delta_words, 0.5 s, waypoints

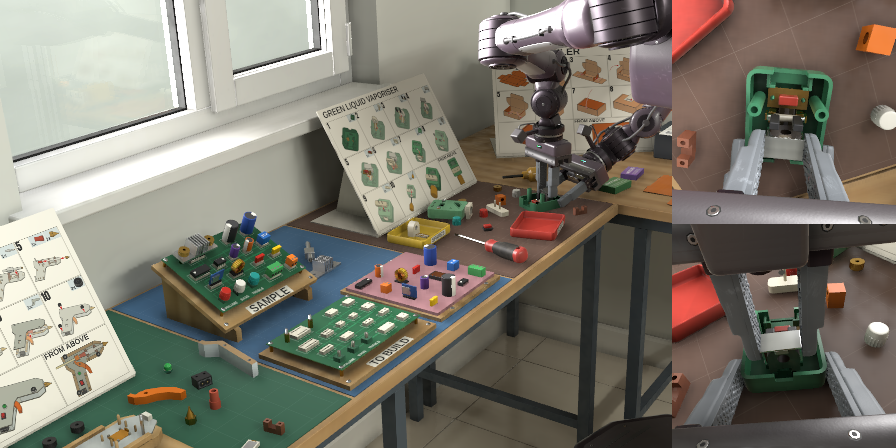R 456 720 1990, -81 45 -38, -42 1 91, 65. L 440 699 1982, 0 100 0, -42 0 91, 30. Base. Camera 1478, -2 36 93, 100 6 0

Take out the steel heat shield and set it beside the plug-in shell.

R down 1 tipaway 0 close 10 L up 12 away 1 close 30 B500500500
